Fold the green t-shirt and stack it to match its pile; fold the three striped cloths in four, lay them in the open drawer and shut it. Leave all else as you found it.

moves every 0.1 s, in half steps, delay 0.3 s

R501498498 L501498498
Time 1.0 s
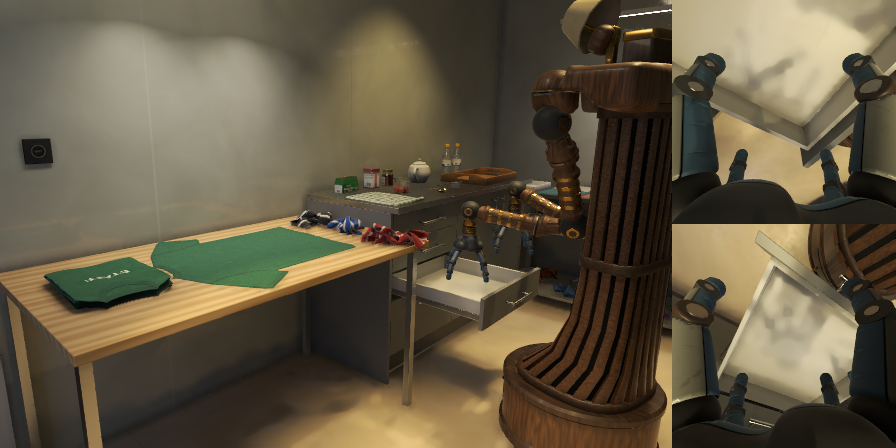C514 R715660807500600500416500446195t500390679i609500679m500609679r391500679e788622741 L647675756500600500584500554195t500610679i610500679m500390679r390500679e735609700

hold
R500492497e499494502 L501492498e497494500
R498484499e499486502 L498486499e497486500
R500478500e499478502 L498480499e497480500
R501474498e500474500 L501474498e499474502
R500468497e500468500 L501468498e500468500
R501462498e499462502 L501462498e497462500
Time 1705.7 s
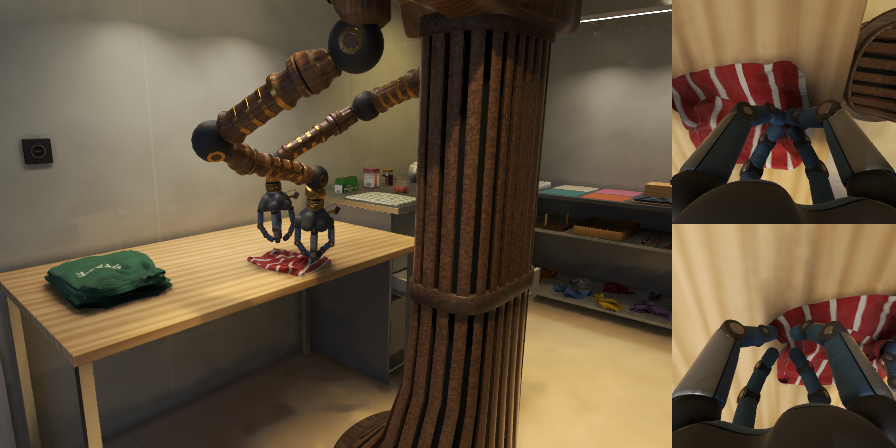C514 R445618689506600501502501400032t500474679i525500679m500526678r474500678e530494702 L481624650495599514600505502005t500513673i509503671m500488673r485500674e420520564

R503510507 L505510506
hold
hold
hold
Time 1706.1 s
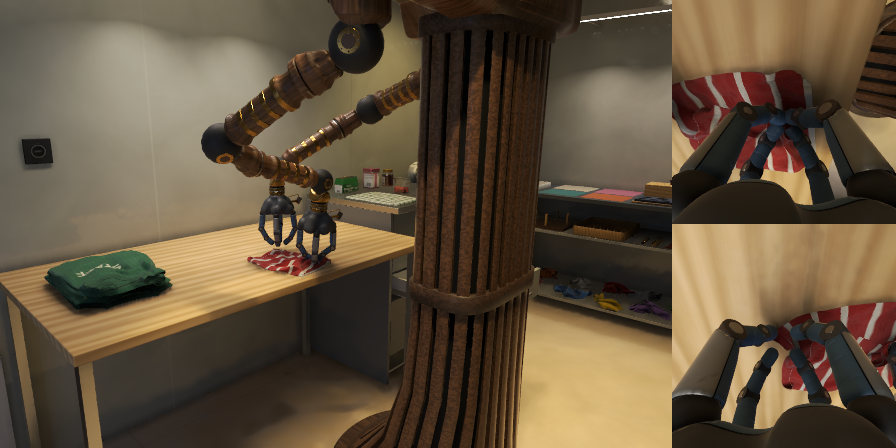C514 R445622692501600500502500400033t500473679i526500679m500526678r474500678e534498704 L481628653490599510600510502005t500513673i509503671m500488673r485500674e424522571

R503506500
R503516500
R501520498
R500518500
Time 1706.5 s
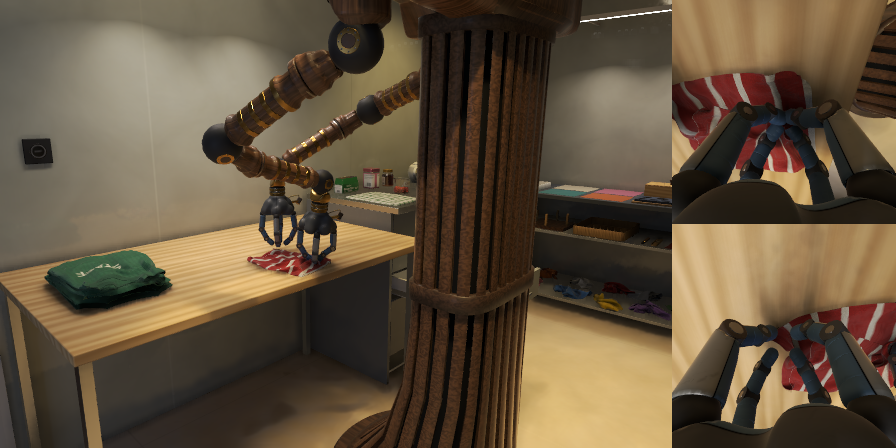C514 R445622692500600500502500400033t500473679i526500679m500526678r474500678e534498704 L481628653490599510600510502005t500513673i509503671m500488673r485500674e425522572

R501518498
R502518497
R501510498
hold
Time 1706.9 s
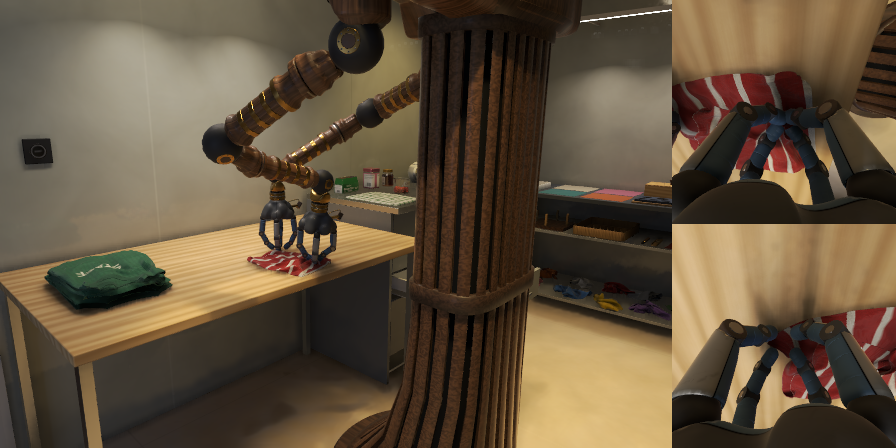C514 R445627692501600500502500400033t500473679i526500679m500526678r474500678e534501702 L481628653490599510600510502005t500513673i509503671m500488673r485500674e425522572

hold
R502502497
R502506497e491502491
Re493504493
Rm500501501
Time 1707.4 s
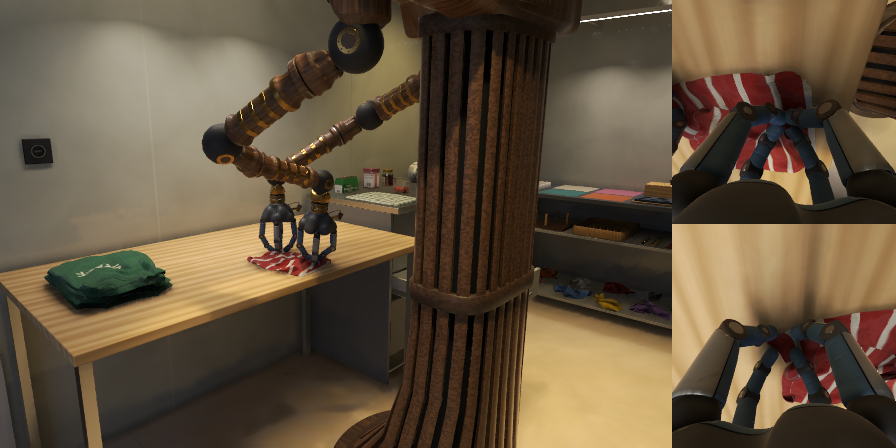C514 R445629692500600500502500400033t500473679i526500679m500526678r474500678e533503701 L481628653490599510600510502005t500513673i509503671m500488673r485500674e425522572

hold
R503502500m501502501
Ri501501501
R508502506
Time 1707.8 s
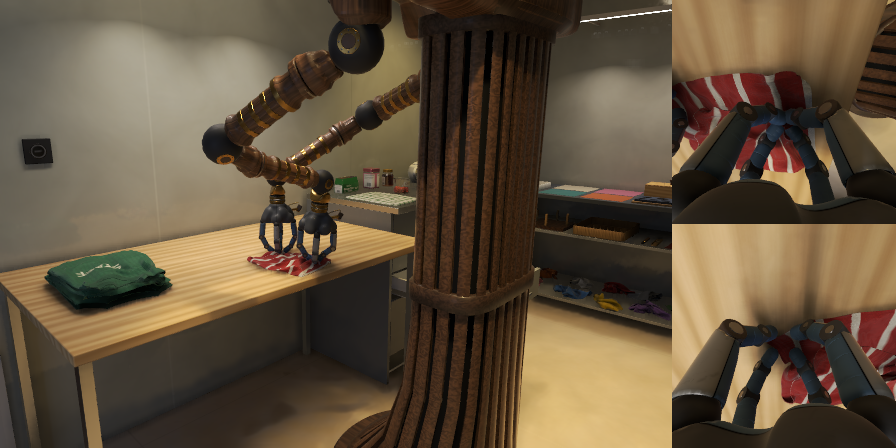C514 R445629692500600500502500400032t500474679i526500678m500525678r474500678e533503701 L481628653490599510600510502005t500513673i509503671m500488673r485500674e425522572

R514502512m501503501
R516502516
R516502516i502499501m501502501
R517502517
R517502517
